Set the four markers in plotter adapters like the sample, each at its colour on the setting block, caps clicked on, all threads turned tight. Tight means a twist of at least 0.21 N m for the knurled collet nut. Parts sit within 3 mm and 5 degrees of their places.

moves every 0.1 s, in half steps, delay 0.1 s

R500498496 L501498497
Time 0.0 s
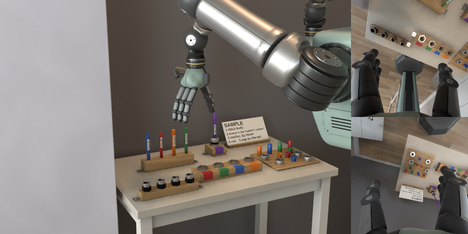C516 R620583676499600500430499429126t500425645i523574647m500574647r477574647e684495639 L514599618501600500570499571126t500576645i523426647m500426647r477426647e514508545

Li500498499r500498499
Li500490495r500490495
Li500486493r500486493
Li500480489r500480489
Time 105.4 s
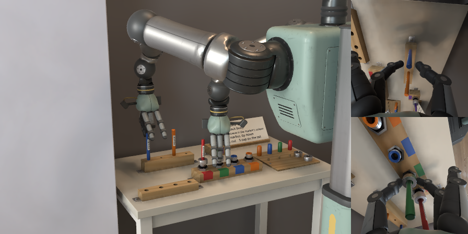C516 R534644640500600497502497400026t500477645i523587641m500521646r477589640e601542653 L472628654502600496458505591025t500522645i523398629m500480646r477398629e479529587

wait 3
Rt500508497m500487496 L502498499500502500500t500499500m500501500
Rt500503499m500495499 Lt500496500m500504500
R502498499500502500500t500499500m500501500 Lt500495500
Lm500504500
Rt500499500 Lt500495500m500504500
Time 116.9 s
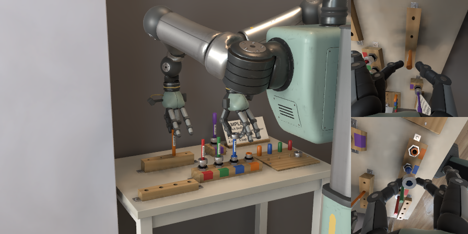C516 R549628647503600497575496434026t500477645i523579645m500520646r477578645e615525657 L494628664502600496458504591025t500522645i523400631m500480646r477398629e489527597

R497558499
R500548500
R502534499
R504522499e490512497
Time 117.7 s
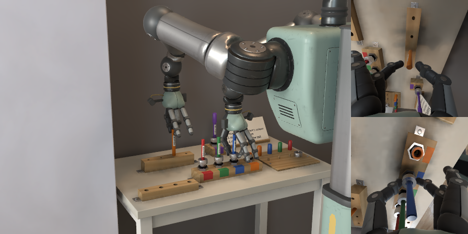C516 R548644647502600497564496423026t500477645i523579645m500520646r477578645e611536658 L494628664502600496458504591025t500522645i523400631m500480646r477398629e489527597

R504498499500600500500
R504498499500564500500
hold
hold
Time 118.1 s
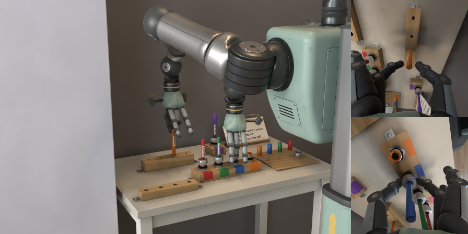C516 R548644647500600496504496400026t500477645i523579645m500520646r477578645e615542661 L494628664502600496458504591025t500522645i523400631m500480646r477398629e489527597

hold
hold
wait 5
R502498499500502500500t500506498m500491498 Lt500497500i500498498m500502500
Rt500501500m500499500 L502498499500502500500t500496500m500504500
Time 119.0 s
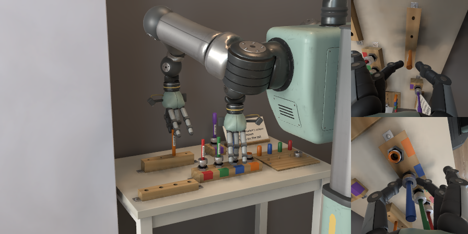C516 R548644647500600496503496400026t500477645i523579645m500520646r477578645e615542661 L494628664502600496458504591025t500522645i523400631m500480646r477398629e489527597

Rt500499500m500501500 Lt500496500
Lt500496500m500504500
Rt500499500 Lt500496500m500504500
R501496497t500499500m500500499 Lt500496500m500504500
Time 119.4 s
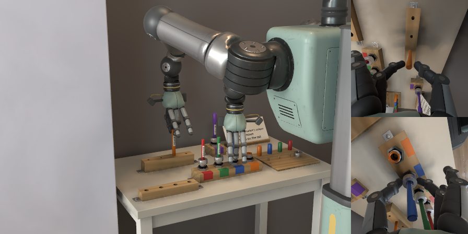C516 R548644647500600496502496400029t500476645i523579645m500523647r477578645e615542661 L494628664502600496459504591017t500518645i523400632m500483646r477398629e489527597

R501488497t500495500m500504500 Lt500496500m500504500
R506476500502498499500t500493500i500512494m500507500r500511494e502480499 L503496497t500496500m500504500
R528466513502488499500i500516491r500514492e524470508 L503480497t500499500m500501500
R554466524500478500500t500497500i500515491m500503500r500517490e551468516 L501462497t500496498i500498498m500507497r500502502
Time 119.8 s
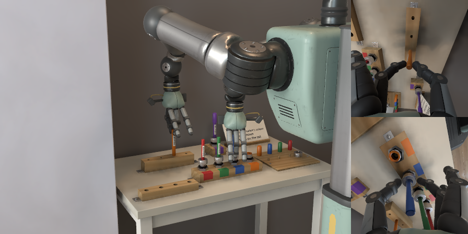C516 R549642647500600496503496400036t500472645i523581644m500526646r477580644e615540661 L495628664502600496459504591010t500515645i523400632m500487647r477398629e489527597

R576474535498472501500i500511492r500514491e573470521 L502446499t500493497i500501501m500513494r500505504
R589486543500468500500i500510492r500511492 L508440499t500490496i500505504m500516493r500506505
R592496544500468500500 L530440495t500491496i500506505r500506505
R592500544500468500500r500504497 L554446490t500490496i500507505r500506505
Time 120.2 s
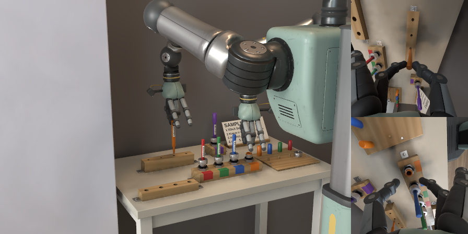C516 R563637654500600497523497403042t500469645i523598633m500529646r477599633e630534665 L495618664502600496459504591008t500514644i523403634m500488646r477402632e490521595

R589504543500468500500i500502498 L574464486r500507505
R592504544500466500500 L589478485i500504503r500507504
R589508543500468500500e568490499 L592488483i500505503r500507504
R589510543502468499500 L592492483r500507504
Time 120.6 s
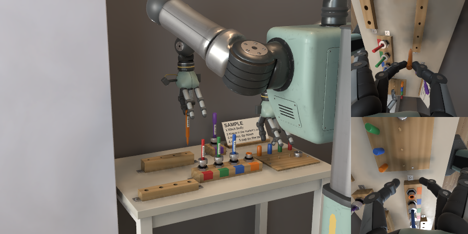C516 R584637664501600497547497412042t500469645i523602630m500529646r477603629e649532667 L510609662502600496459504591008t500514644i523409639m500488646r477409638e492516594

R589512543502468499500 L596498482i500502501r500507504
R587514541499468498500 L594500483i500503501r500507504e533498524
R577514537499472498500 L595500485i500503502r500507503e537498524
R560516528502478499500e549524494 L595500485i500504502e538502526
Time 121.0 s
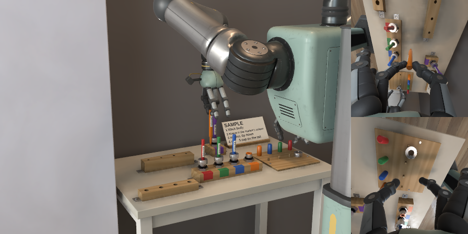C516 R603640674502600497567497425042t500469645i523602629m500529646r477603629e665531665 L531609659501600496459504591008t500514644i523414641m500488646r477417643e497514598

R541516518502484499500e535530497 L593504481i500504502e542502526
R525512510500490500500 L588504483e550490524
R510506503500494500500 L574502486e546488519
L560500488499498498500i500502501r500500501
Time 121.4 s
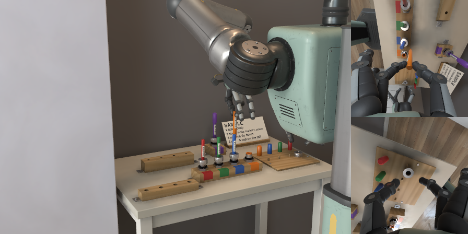C516 R613644679502600498576497435042t500469645i523602629m500529646r477603629e674535664 L552609656501600496459504591008t500514644i523419644m500488646r477422645e507513603

L543500490
L527500492
L513500495
hold
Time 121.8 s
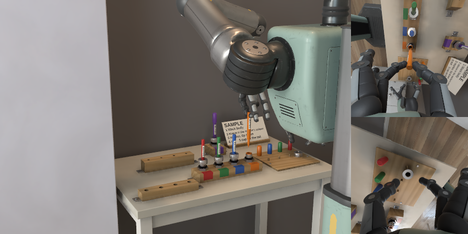C516 R613644679502600498576497436042t500469645i523602629m500529646r477603629e674535664 L562610654502600495458505591008t500514644i523420645m500488646r477422645e512513605

hold
hold
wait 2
R497496497 L497498497
R495496498 L494498496
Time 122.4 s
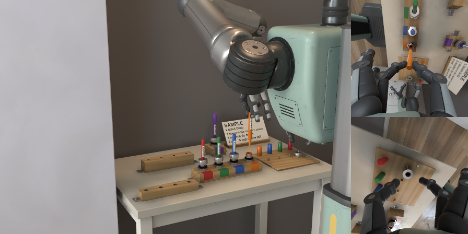C516 R613644679502600498576497435042t500469645i523602629m500529646r477603629e674535664 L563610654502600495458505591008t500514644i523420645m500488646r477422645e513513606

hold
R499498496
hold
L501498497
hold
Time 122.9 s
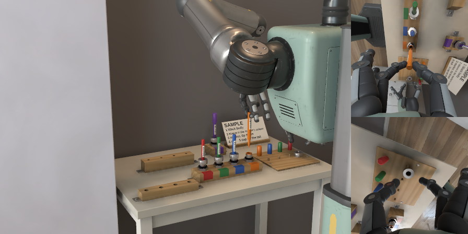C516 R613644679502600498576497435042t500469645i523602629m500529646r477603629e673535664 L562610654502600495458505591008t500514644i523420645m500488646r477422645e512513605

hold
hold
hold
R499512498 L500516496
R499528498 L502532495503500501500
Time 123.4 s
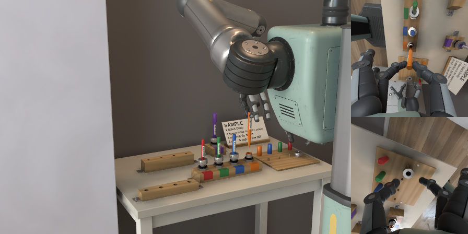C516 R613644679502600498576497435042t500469645i523602629m500529646r477603629e673535664 L562610654502600496458505591008t500514644i523420645m500488646r477422645e512513605

R499538498 L501534497
R499542498 L499530498
R499534498 L499530496
R499522498 L499530496
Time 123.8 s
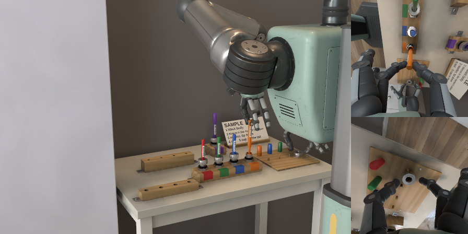C516 R613653679502600498576497436042t500469645i523602629m500529646r477603629e671539665 L562618654502600496458504591008t500514644i523420645m500488646r477422645e512517607

R499510496 L499534496
L499538496
L499532498
L499522498
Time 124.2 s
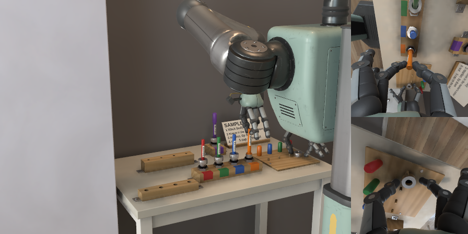C516 R613655679502600498576497435042t500469645i523602629m500529646r477603629e671541666 L562626654502600496458504591008t500514644i523420645m500488646r477422645e512522609

L500510496
L500502496
hold
hold
Rt500504500m500497500 Lt500495498m500507497
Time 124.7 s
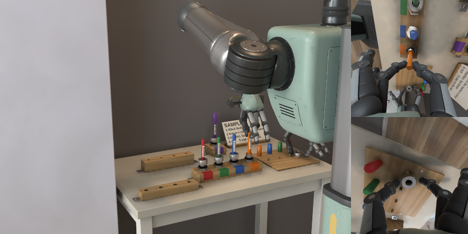C516 R613655679502600498576497435042t500469645i523602629m500529646r477603629e671541666 L562628654502600496458504591008t500514644i523420645m500488646r477422645e512524610

Rt500505500m500495500 L499498498499502498500t500501500m500501500
Rt500505500 Lm500499500
Rt500505500m500495500 L499498498500500500500t500501500
Rt500505500m500495500 Lt500501500m500499500
Rt500505500m500495500 Lt500501500
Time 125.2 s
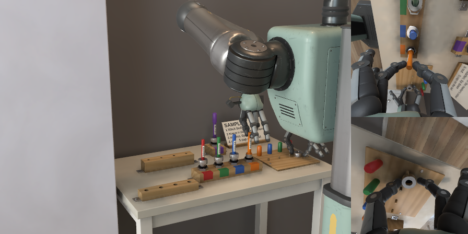C516 R613655679502600498576497435032t500474645i523602629m500524646r477603629e671541666 L562628654502600496459504591011t500515645i523420645m500486646r477422645e512524610

Rt500501500m500499500 L499500496t500505500i500499499m500495500r500498499
R499496498t500504499i500499501m500494498r500499501 L499496496t500509500i500488493m500491500r500487493
R499488498502502499500t500508497i500495504m500487496r500496503 L499484496t500512500i500484490m500488500r500486492
R497476497t500511496i500494505m500483494r500494505 L494472496t500510500i500484490m500490500r500486492e499478492
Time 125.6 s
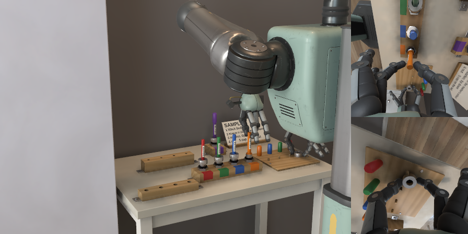C516 R613655679502600498576497435029t500476645i523602629m500522647r477602629e671541666 L562628654502600496459504591019t500519645i523418643m500482646r477419644e512524610

R486456491i500494505r500494505 L473472487i500488491r500488491
R472438483t500511496i500494505r500494505 L449482475i500492493r500490492
R454430475t500511497i500493505r500494505 L431506467503500501500r500492493
R438430468i500493505m500483494r500493505e456462502 L423530461i500497497
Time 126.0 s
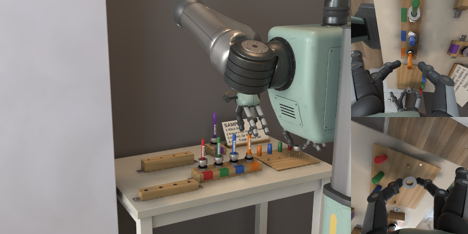C516 R610647678502600499576498435026t500477645i523596635m500521646r477596635e671537665 L557623651502600496459504591038t500528645i523401632m500473646r477403634e507520606

R432438464i500493504e445462502 L426544464
R430440463500502500500i500493504 L432548468
R429440461i500493504r500496502 L444546472
R428444459i500493504r500496502 L459540477
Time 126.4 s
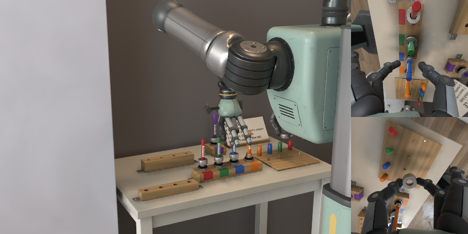C516 R596632671502600499575498434026t500477645i523587640m500521646r477589640e661529665 L541632644501600497459503591038t500529645i523398629m500473646r477398629e494524600

R427446460i500493503r500496502 L475530484
R427446462r500495503e430458486 L487520490503500501500
R427446462498502501500e427450479 L494510496
R427448462e431460477
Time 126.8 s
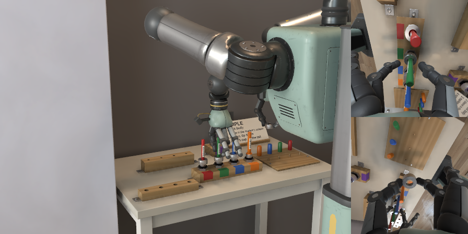C516 R579621662502600499575498434026t500477645i523579644m500521646r477584642e647521664 L534639641501600498459503591039t500529645i523398629m500473646r477398629e489528597

R435456465e439474481
R451466472
R466474479
R478482487e475484486
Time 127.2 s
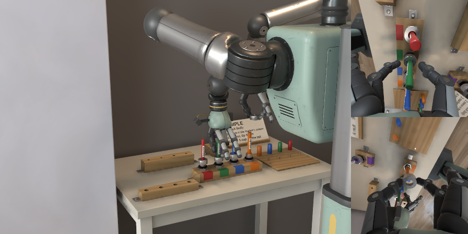C516 R565611655502600498575497434026t500477645i523578645m500521646r477582644e634514659 L534640641501600498459502591039t500529645i523398629m500473646r477398629e489528598

R491490493
R499496496
hold
hold
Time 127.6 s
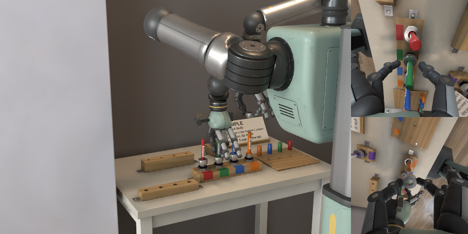C516 R562609653502600498575497434026t500477645i523578645m500521646r477581644e631511657 L534640641501600498459502591039t500529645i523398629m500473646r477398629e489528598

hold
hold
R504500499
L504498499
hold
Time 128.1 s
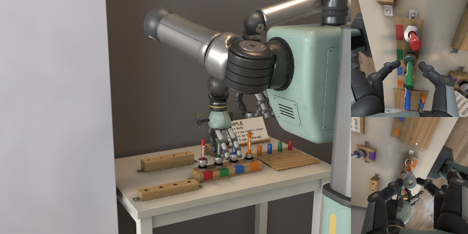C516 R562609653502600498575497434026t500477645i523578645m500521646r477581644e631512658 L534640641501600498459502591039t500529645i523398629m500473646r477398629e489528598

hold
hold
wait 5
R501516497
R501534497
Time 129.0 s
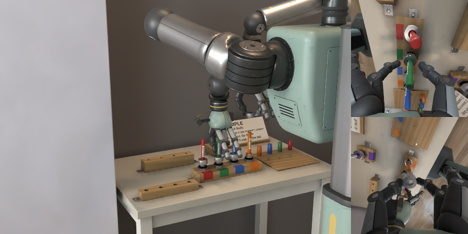C516 R562609653502600498575497434026t500477645i523578645m500521646r477581644e631512658 L534640641501600498459502591039t500529645i523398629m500473646r477398629e490528598

R503552497
R501560497
R501554497
R502544499
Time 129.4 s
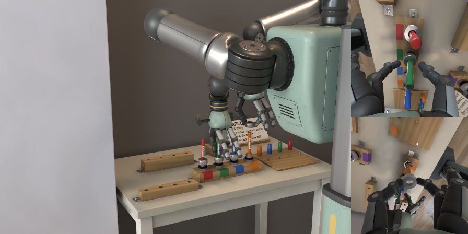C516 R562620653502600498575497434026t500477645i523578645m500521646r477581644e629518660 L534640641501600498459502591039t500529645i523398629m500473646r477398629e490528598

R501548497
R499554498
R499558498
R499556498e479532502
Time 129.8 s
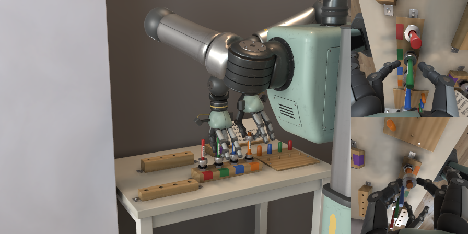C516 R562633653502600498575497433026t500477645i523578645m500521646r477581644e626527662 L534640641501600498459502591039t500529645i523398629m500473646r477398629e490528598

R500546500
R501532497
R501524497
R501518497500508500500
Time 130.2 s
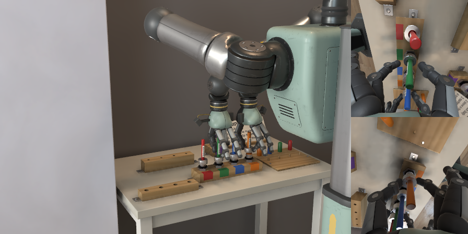C516 R562642653502600498575497433026t500477645i523578645m500521646r477581644e624531662 L534640641501600498459502591039t500529645i523398629m500473646r477398629e490528598

R502508499500546500500
R502502499502586499500
R502500499502604499500
R502500499500600500500e516526509
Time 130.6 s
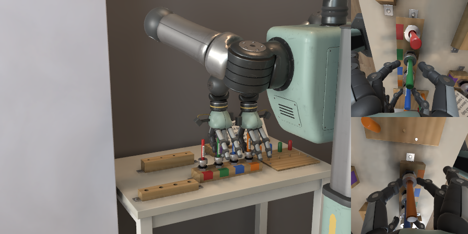C516 R562644653502600498548497413026t500478645i523578645m500521646r477581644e625536664 L534640641501600498459502591039t500529645i523398629m500473646r477398629e490528598

R502498499500562500500
R501498497
hold
hold
